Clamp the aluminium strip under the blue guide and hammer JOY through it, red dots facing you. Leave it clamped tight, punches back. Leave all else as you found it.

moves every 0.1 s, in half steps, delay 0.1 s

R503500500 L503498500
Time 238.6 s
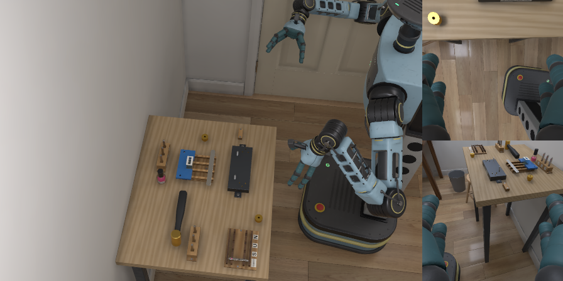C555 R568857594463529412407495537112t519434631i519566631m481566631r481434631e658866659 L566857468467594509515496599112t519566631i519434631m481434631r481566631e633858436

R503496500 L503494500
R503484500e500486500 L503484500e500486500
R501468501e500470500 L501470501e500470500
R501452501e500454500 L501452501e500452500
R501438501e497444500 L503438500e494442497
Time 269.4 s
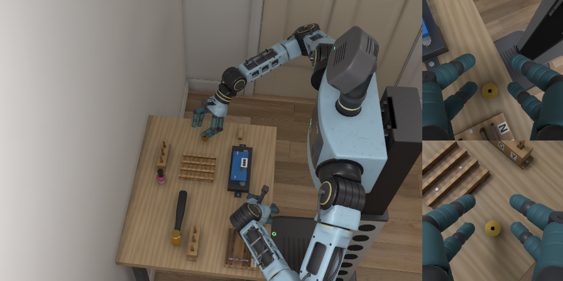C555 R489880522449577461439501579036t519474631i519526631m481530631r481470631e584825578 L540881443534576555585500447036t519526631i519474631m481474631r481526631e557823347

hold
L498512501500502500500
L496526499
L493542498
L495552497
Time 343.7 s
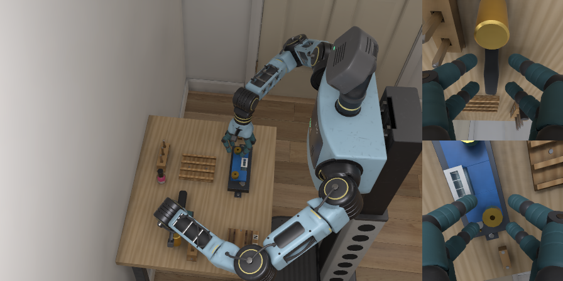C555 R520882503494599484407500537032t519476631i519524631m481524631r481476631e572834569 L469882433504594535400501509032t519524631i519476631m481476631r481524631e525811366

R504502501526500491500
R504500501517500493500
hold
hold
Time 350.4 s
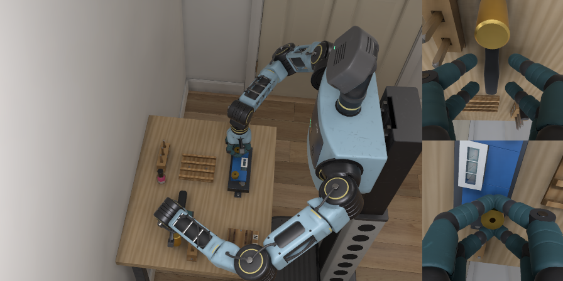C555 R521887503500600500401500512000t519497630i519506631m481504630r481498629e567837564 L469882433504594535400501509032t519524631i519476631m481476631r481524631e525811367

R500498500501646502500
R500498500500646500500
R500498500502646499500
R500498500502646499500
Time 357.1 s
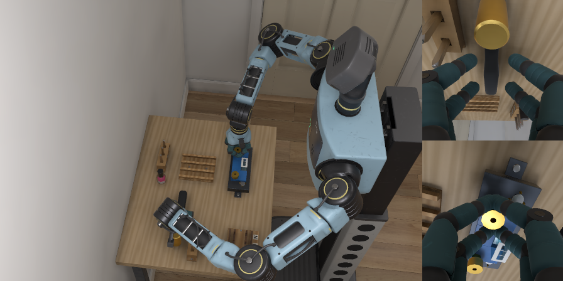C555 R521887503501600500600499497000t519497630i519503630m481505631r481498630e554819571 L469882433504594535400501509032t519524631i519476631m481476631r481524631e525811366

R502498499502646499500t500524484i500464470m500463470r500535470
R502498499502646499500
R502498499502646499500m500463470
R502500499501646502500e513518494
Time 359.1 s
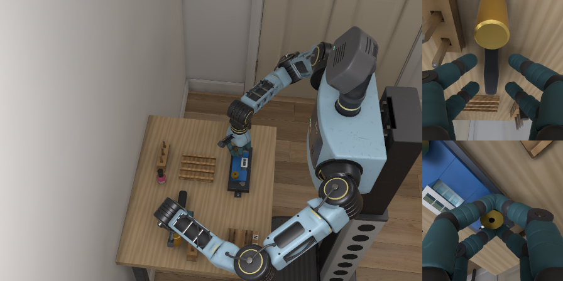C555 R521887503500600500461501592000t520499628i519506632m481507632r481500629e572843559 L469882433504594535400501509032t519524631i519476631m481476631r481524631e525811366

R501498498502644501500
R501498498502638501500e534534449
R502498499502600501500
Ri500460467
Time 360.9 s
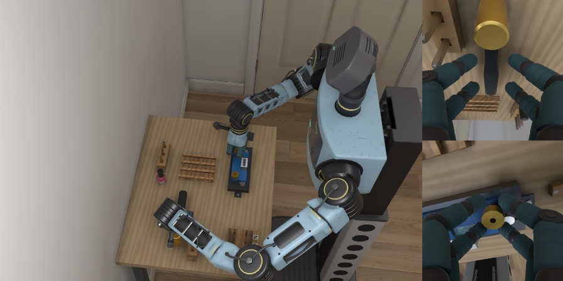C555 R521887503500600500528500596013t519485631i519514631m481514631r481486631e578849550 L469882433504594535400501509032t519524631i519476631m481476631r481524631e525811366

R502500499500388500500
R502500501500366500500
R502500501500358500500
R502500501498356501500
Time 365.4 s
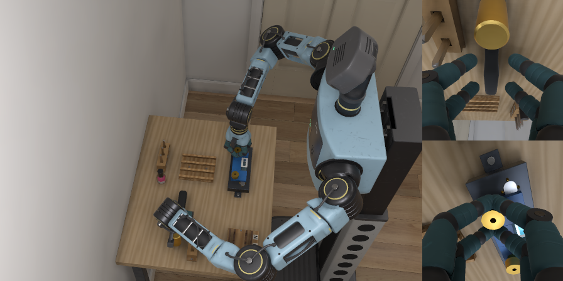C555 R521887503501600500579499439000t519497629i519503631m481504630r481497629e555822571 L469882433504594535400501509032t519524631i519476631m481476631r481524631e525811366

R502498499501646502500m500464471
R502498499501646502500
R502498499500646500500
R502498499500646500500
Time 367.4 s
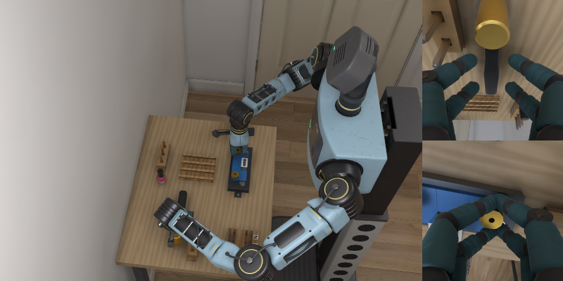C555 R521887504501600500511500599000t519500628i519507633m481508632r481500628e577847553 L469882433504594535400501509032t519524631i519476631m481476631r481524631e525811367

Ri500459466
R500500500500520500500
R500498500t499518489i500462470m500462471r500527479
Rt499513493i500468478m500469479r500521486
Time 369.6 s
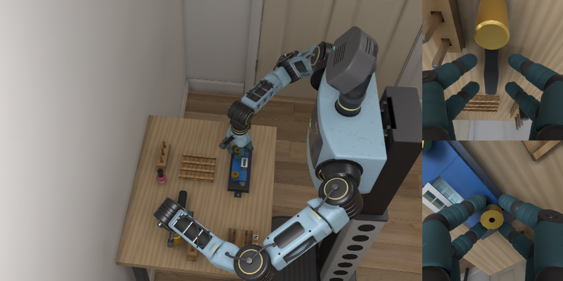C555 R521887503500600501417499555012t518486631i519514631m481514631r481486631e569839562 L469882433504594535400501509032t519524631i519476631m481476631r481524631e525811366

R502500501498354499500
R502500501500356500500
R502498499500356500500
R502498499500354500500
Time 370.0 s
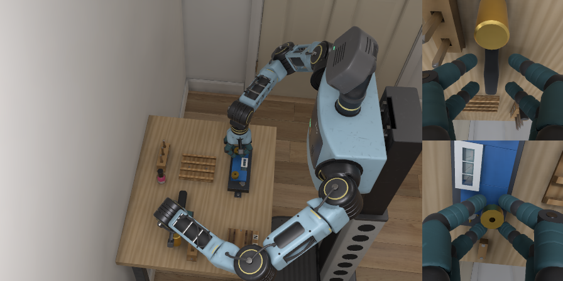C555 R521887503499600500403500476012t518486631i519514631m481514631r481486631e564834566 L469882433504594535400501509032t519524631i519476631m481476631r481524631e525811366

R502498499499354498500
R501500502500354500500
R501500502500354500500
R500500500500354500500e474468511
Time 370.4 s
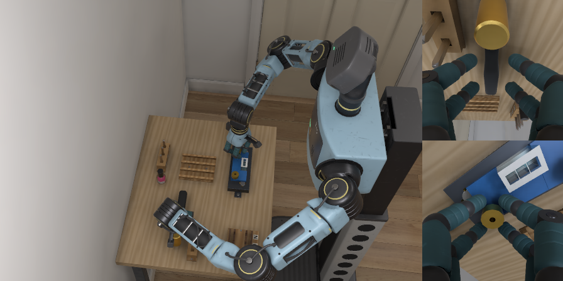C555 R521887503500600500453500412012t518486631i519514631m481514631r481486631e561829569 L469882433504594535400501509032t519524631i519476631m481476631r481524631e525811366

R502498499499354498500
R502498499499356498500
R502498499500356500500
R502498501500356500500
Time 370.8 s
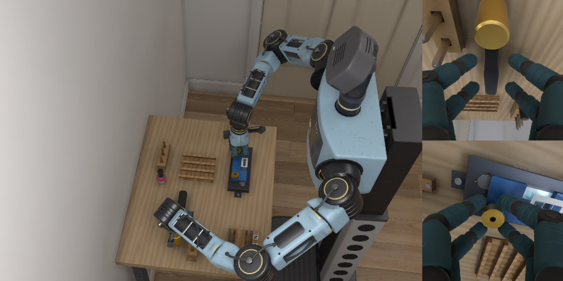C555 R521887503500600500534500406012t518486631i519514631m481514631r481486631e557824570 L469882433504594535400501509032t519524631i519476631m481476631r481524631e525811366

R502500499500354500500
R502500499500354500500
R502500499500354500500
R502498499500354500500
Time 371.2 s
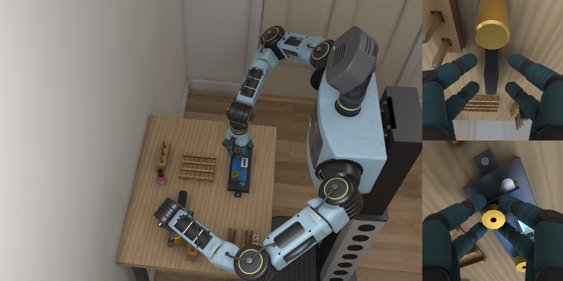C555 R521887503500600500596500472012t518486631i519514631m481514631r481486631e554820571 L469882433504594535400501509032t519524631i519476631m481476631r481524631e525811366

R502498499500354500500m500501500
R502498501500354500500
R502498499500354500500
R502500501500380500500
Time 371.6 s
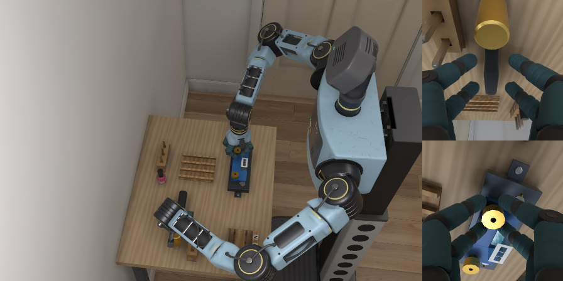C555 R521887503500600500590500543012t518486631i519514631m481515631r481486631e552817571 L469882433504594535400501509032t519524631i519476631m481476631r481524631e525811366

R502500499500424500500
hold
hold
hold
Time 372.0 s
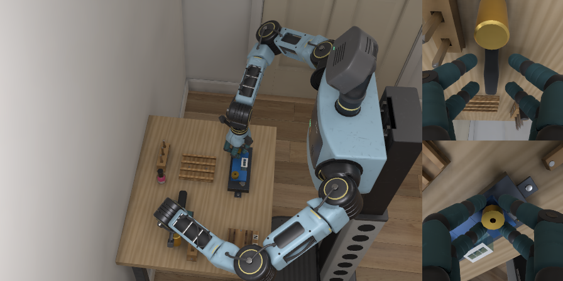C555 R521887503500600500571499571012t518486631i519514631m481515631r481486631e551815571 L469882433504594535400501509032t519524631i519476631m481476631r481524631e525811366

hold
Rt500506500i500495500m500495500r500505500
hold
Rt500506500i500495500m500495500r500505500
Rt500506500i500495500m500495500r500505500
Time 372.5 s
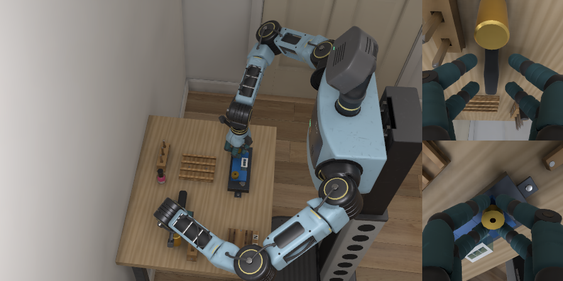C555 R521887503500600500571499570002t518492631i519510631m481510631r481490631e551815571 L469882433504594535400501509032t519524631i519476631m481476631r481524631e525811366

Ri500495500m500495500r500505500
Ri500495500m500495500r500505500
R502500501500506500500t500512494i500484492m500484492r500516492
R501500502500546500500t500519489i500473483m500473484r500527483
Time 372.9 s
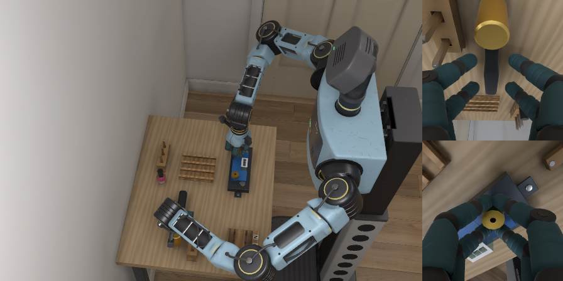C555 R521887503500600500571499570000t518495632i519507632m481506631r481494632e551816571 L469882432504594535400501509032t519524631i519476631m481476631r481524631e525811366

R501500502500590500500t500523485i500467477m500468477r500532477
R500498500500626500500t500527481i500462470m500463470r500537470
R502498499501640502500t500526482
R502498501501646502500e510516497
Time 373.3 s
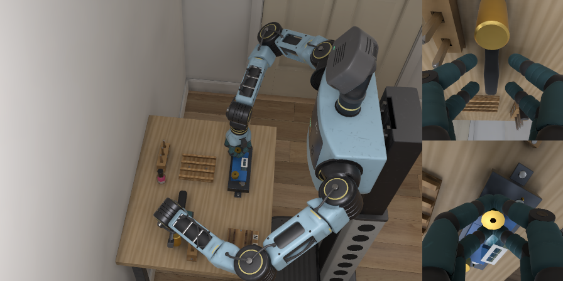C555 R521887503501600500598499518000t519497630i519506631m481505631r481496630e553818571 L469882432504594535400501509032t519524631i519476631m481476631r481524631e525811366

R502498501500646500500
R500498500500646500500
R502498499500646500500
R502498499500646500500
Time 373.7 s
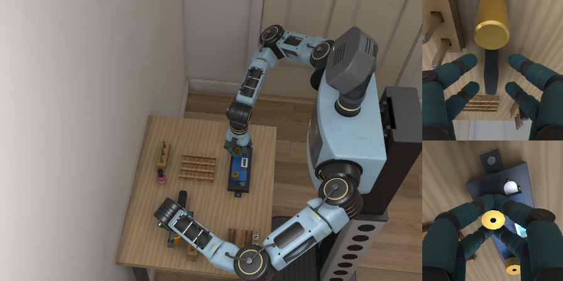C555 R521887503500600500573500431000t519497630i519506631m481505631r481496630e555821571 L469882433504594535400501509032t519524631i519476631m481476631r481524631e525811366

R502498499500646500500
R502498499500646500500
R502498499500646500500
R502498499500646500500
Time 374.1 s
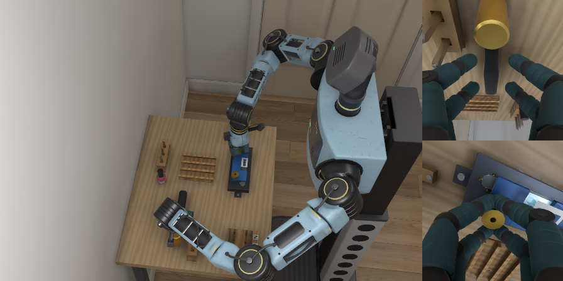C555 R521887503500600500508500400000t519496630i519506631m481505631r481496630e558825570 L469882433504594535400501509032t519524631i519476631m481476631r481524631e525811366

R500498500500646500500
R500498500500646500500
R500498500500646500500
R500498500500646500500
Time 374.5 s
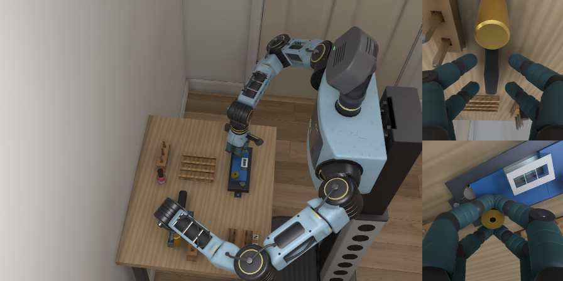C555 R521887503500600499424500435000t519496630i519506631m481505631r481496630e561830568 L469882433504594535400501509032t519524631i519476631m481476631r481524631e525811366

R500498500502646499500
R500498500502646501500
R502498499502646501500m500465471e522528482
R502498499501646502500
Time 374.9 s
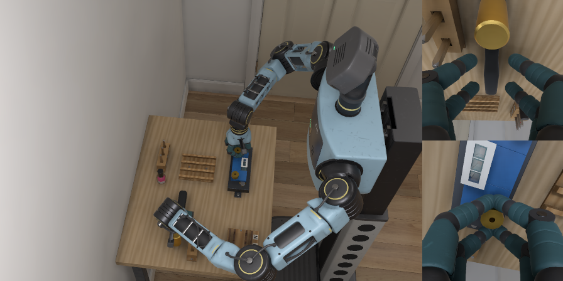C555 R521887503500600500401500512000t519496630i519506631m481503630r481497630e565835565 L469882433504594535400501509032t519524631i519476631m481476631r481524631e525811366

R502498499500646500500
R500498500500646500500r500534472
R500498500500646500500
R502498499501646502500
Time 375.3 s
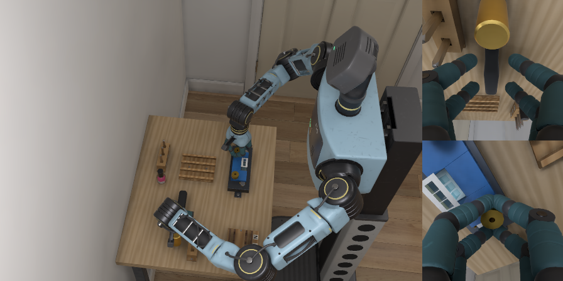C555 R521887503501600500443501582000t519496630i519506631m481503630r481497630e570841561 L469882433504594535400501509032t519524631i519476631m481476631r481524631e525811367

R502498499501646502500e533538460
R502498499502644501500
R500498500502638499500
R500498500502598499500
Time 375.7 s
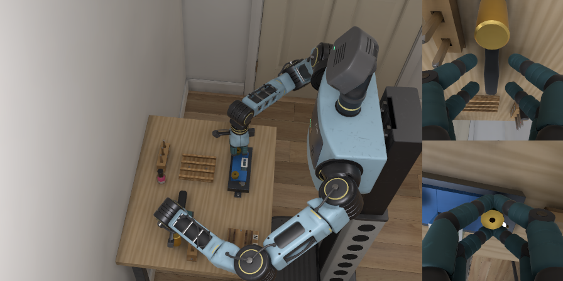C555 R521887503500600500511500599000t519496630i519506631m481504630r481497630e576847554 L469882433504594535400501509032t519524631i519476631m481476631r481524631e525811366

R500498500500554500500
hold
hold
hold
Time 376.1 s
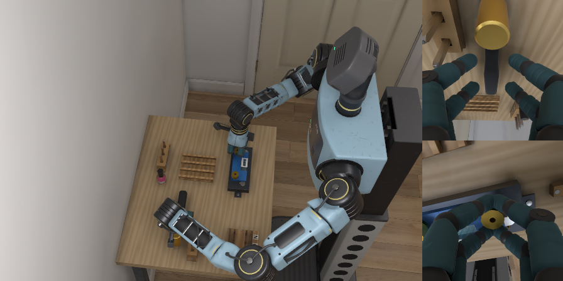C555 R521887503500600500535500594000t519496630i519506631m481504630r481497630e578849551 L469882432504594535400501509032t519524631i519476631m481476631r481524631e525811367

Ri500463471m500465472
Rt500518488i500472480m500474481r500525481
Rt500502497i500491494m500493495r500506495
Rt500490500i500507499m500509500r500490501
Rt500490501i500509501m500511501r500488502
Ri500508501m500511502r500487503
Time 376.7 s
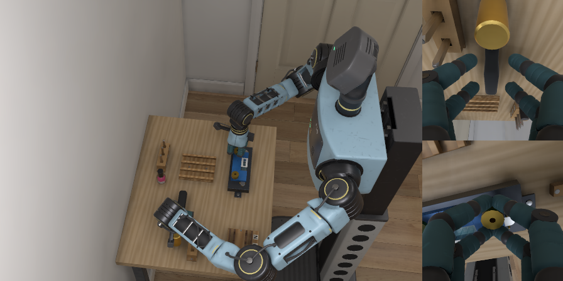C555 R521887503500600500535500594005t519489630i519510630m481509630r481492630e578849551 L469882433504594535400501509032t519524631i519476631m481476631r481524631e525811367

Ri500505501m500508501r500490502
Rm500502500r500496500
R504498501500492500500r500499500
R504498499500454500500m500499500
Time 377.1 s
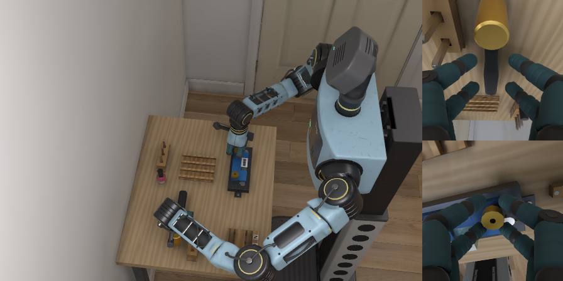C555 R520887503500600500534500594013t519486631i519514631m481515631r481485631e578849551 L469882433504594535400501509032t519524631i519476631m481476631r481524631e525811366

R504498499500408500500e471472537
R502500499500374500500r500500501
R502500501500360500500
R502500501500356500500r500501500
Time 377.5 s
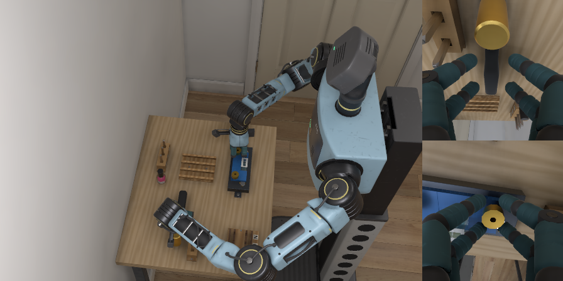C555 R521887503500600501475500597013t519486631i519515631m481515631r481485631e573844557 L469882432504594535400501509032t519524631i519476631m481476631r481524631e525811366

R502500501498354501500
R502498501498354501500
R502498501500354500500
R502498501500356500500
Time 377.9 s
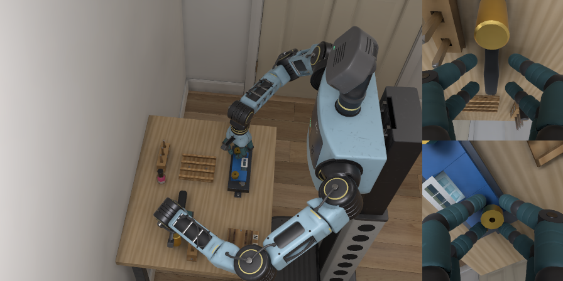C555 R521887503499600500411499546012t519486631i519515631m481515631r481486631e568838563 L469882433504594535400501509032t519524631i519476631m481476631r481524631e525811366

R502500499500356500500
R500500500499356498500
R500500500499354498500
R500498500499354498500e469464517
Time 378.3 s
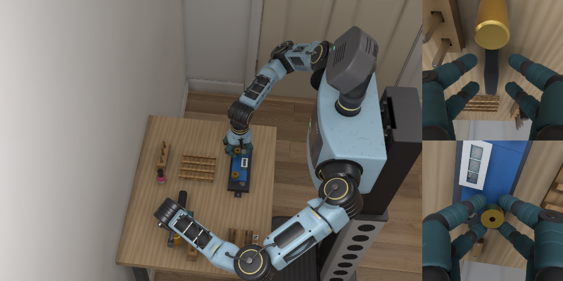C555 R521887503500600500406500466013t519486631i519515631m481515631r481486631e563833567 L469882433504594535400501509032t519524631i519476631m481476631r481524631e525811366

R502498501500354500500
R502498501500354500500
R502500499500354500500
R502500499499354498500
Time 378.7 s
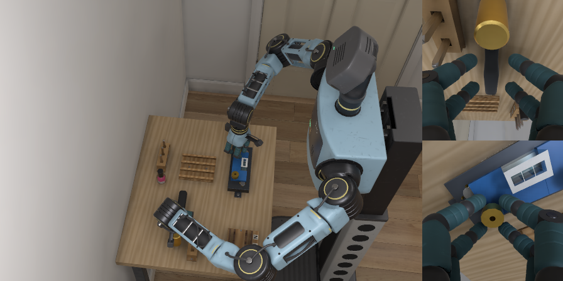C555 R521887503500600500473500404013t519486631i519514631m481515631r481486631e559827569 L469882433504594535400501509032t519524631i519476631m481476631r481524631e525811366

R502500499500356500500
R502500499500356500500
R502498499500354500500
R502498501500354500500
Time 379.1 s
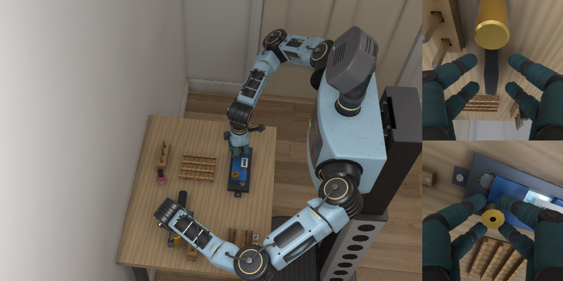C555 R521887503500600500544500410013t519486631i519514631m481515631r481486631e556823570 L469882433504594535400501509032t519524631i519476631m481476631r481524631e525811366

R502498499500354500500
R502498499500354500500
R502498499500354500500
R502500499500354500500
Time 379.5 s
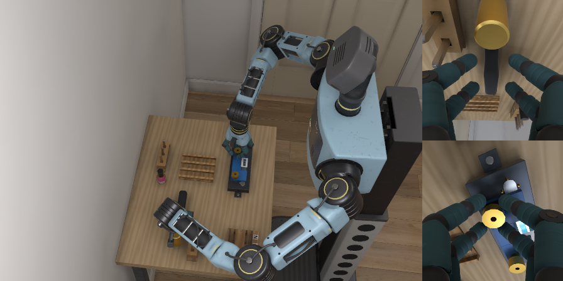C555 R521887503500600500596500472013t519486631i519514631m481514631r481486631e554820571 L469882433504594535400501509032t519524631i519476631m481476631r481524631e525811366

R502500501500354500500
R502500499500354500500
R502498501500362500500
R502498499500402500500
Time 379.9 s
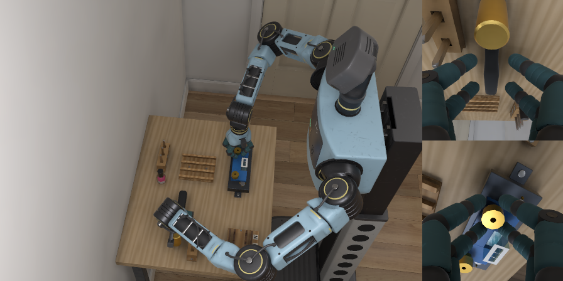C555 R521887503500600500580500560013t519486631i519514631m481514631r481486631e551816571 L469882433504594535400501509032t519524631i519476631m481476631r481524631e525811366

R502498499500446500500
hold
hold
hold
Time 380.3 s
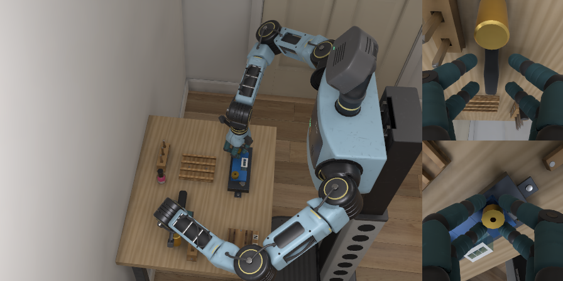C555 R521887503500600500571500571013t519486631i519514631m481514631r481486631e551815571 L469882433504594535400501509032t519524631i519476631m481476631r481524631e525811366

hold
R502502501t500505500i500495500m500496500r500505500
hold
Rt500505500i500495500m500496500r500505500
R502502499500508500500t500505500i500495500m500496500r500505500
R502500499500544500500t500505500i500495500m500496500r500506500
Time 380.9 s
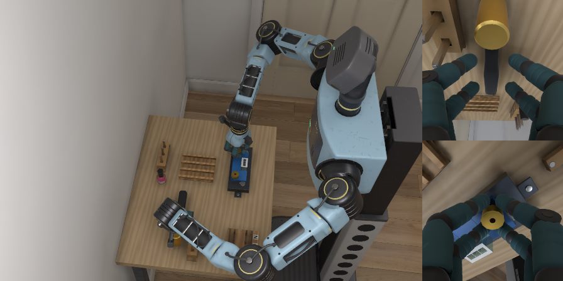C555 R521887503500600500571500571003t519491631i519510631m481511631r481490631e551815572 L469882433504594535400501509032t519524631i519476631m481476631r481524631e525811366

R502500499500584500500t500504500i500495500m500496500
R500500500500616500500m500495500e506512498
R502500501500630500500t500507497i500491496m500491496r500510495
R501500502501634502500t500518490i500475485m500476486r500524485
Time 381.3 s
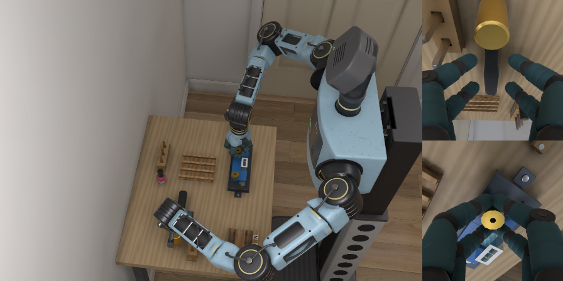C555 R521888503501600500595499532000t519494632i519507632m481508632r481494632e552817571 L469882432504594535400501509032t519524631i519476631m481476631r481524631e525811366

R502498501501636502500t499526483i500464472m500465473r500536472
R502498501500636500500t499527482i500462469m500465472r500535471
R502498499500636500500i500464471
R502498499500636500500
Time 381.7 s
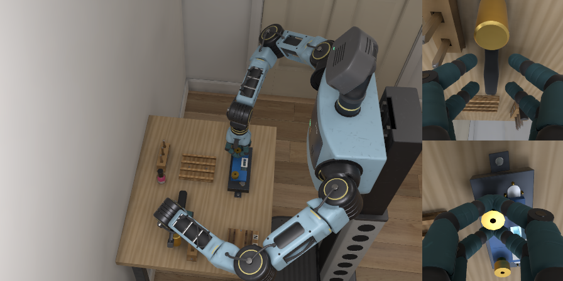C555 R521888503500600500590500456000t519497630i519504630m481505630r481498630e555821571 L469882432504594535400501509032t519524631i519476631m481476631r481524631e525811366

R502498499500636500500
R502498499500634500500i500463470
R502498499500634500500
R502498499500634500500
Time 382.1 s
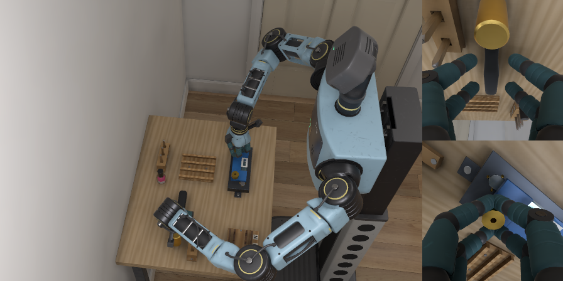C555 R521888504500600500533500406000t519497630i519505631m481505630r481498630e557825570 L469882433504594535400501509032t519524631i519476631m481476631r481524631e525811366

R502498499500636500500
R502498499500636500500t500525483i500462469
R502498499500636500500
R500498500500636500500
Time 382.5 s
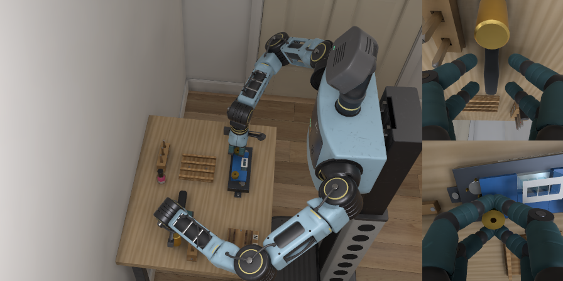C555 R521888504500600500458500409000t519497630i519506631m481505631r481499630e561829569 L469882433504594535400501509032t519524631i519476631m481476631r481524631e525811366

R500498500500628500500m500464471e514520490
R500500500500592500500
R500500500501550502500
hold
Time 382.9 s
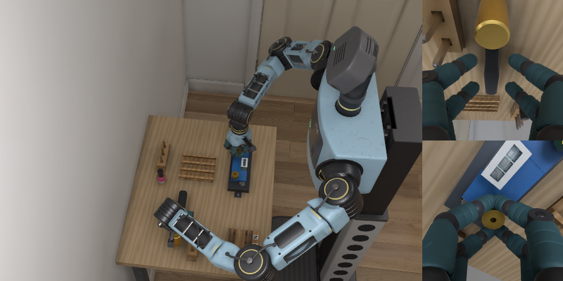C555 R521888503500600499411500454000t519497630i519505631m481506631r481499630e563831568 L469882432504594535400501509032t519524631i519476631m481476631r481524631e525811366

hold
hold
R502498499500500500500
hold
hold
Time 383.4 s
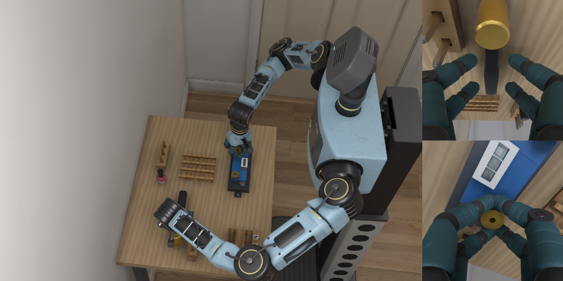C555 R521888503500600500409500458000t519497630i519506631m481507631r481500629e563832568 L469882433504594535400501509032t519524631i519476631m481476631r481524631e525811366

Rt499523485i500465472m500465473r500530476
Rt499519488i500469477m500468477r500526480
Rt499504495i500487490m500487490r500507493
Rt500485500i500511498m500510498r500483501
Rt500480501i500520500m500518499r500475502
R502498501t500481502m500521502r500474503
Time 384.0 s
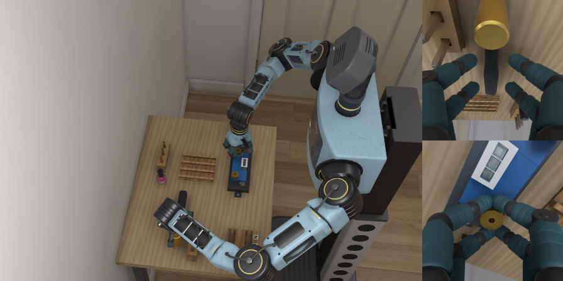C555 R520888503500600500409500458020t519481630i519517630m481518630r481484630e563832568 L469882433504594535400501509032t519524631i519476631m481476631r481524631e525811366

Ri500513501m500513501r500482502
Rm500505501r500493501
hold
R502494499r500501500
R502484499r500501500
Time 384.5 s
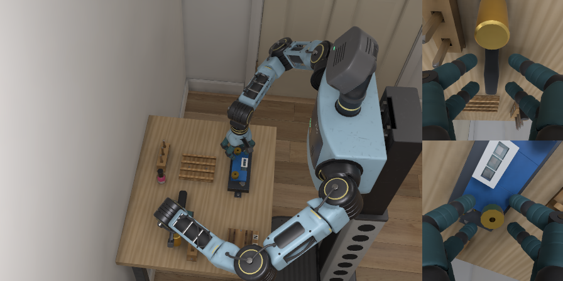C555 R521888503500600500409500458035t519474631i519526631m481526631r481473631e563831568 L469882433504594535400501509032t519524631i519476631m481476631r481524631e525811366

R502474499497496497500
R504470499491488488500
R505474496480478481500
R505482496472468472500
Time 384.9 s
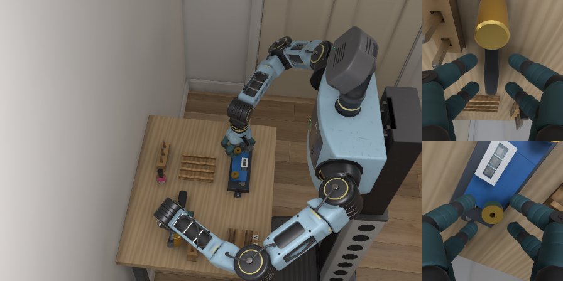C555 R521884503503600497411502455036t519474631i519526631m481526631r481474631e562830568 L469882433504594535400501509032t519524631i519476631m481476631r481524631e525811366

R505492496465464470500
R505496496461462469500
R507502496459464472500
R507508494462468475500
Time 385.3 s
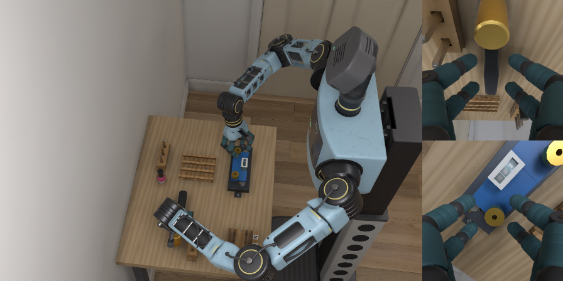C555 R522882502525594478424505435036t519474631i519526631m481526631r481474631e562829569 L469882433504594535400501509032t519524631i519476631m481476631r481524631e525811366

R507512496468474482500
R505512496476480488500
R504510499485488492500
R504506499493494496500
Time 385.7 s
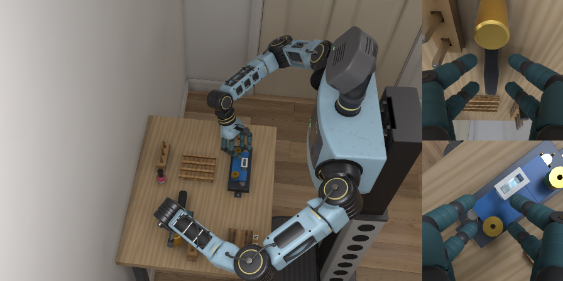C555 R523884501537587468434500425036t519474631i519526631m481526631r481474631e561830568 L469882433504594535400501509032t519524631i519476631m481476631r481524631e525811366

hold
hold
hold
Rm500492500r500508500
Rm500487497r500513498
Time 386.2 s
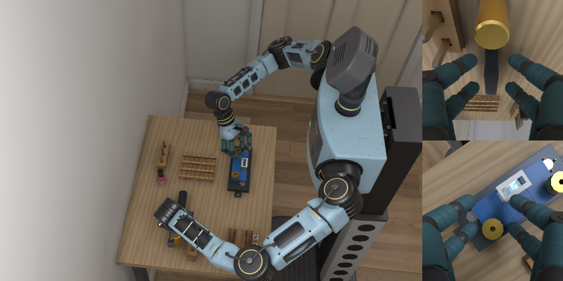C555 R523885501538587467434500424036t519474631i519526631m481524631r481475631e561830568 L469882433504594535400501509032t519524631i519476631m481476631r481524631e525811366

Rm500484495r500516495
Rm500490497r500515495
Rm500489498r500515494
Rm500485494
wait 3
R500498500500504500500
